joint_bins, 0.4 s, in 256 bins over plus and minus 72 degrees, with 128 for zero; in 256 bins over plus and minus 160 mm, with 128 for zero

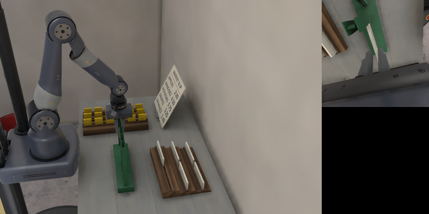R joints -13 23 117 0 40 -77, 359 66 175, 0 0 -100, -100 0 0, 14. Torso joints 533. Base. Camera 295 -1202 1135, 16 82 -55, 98 -18 2

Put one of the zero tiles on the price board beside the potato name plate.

128 128 128 128 128 128 50 128 128 128 128
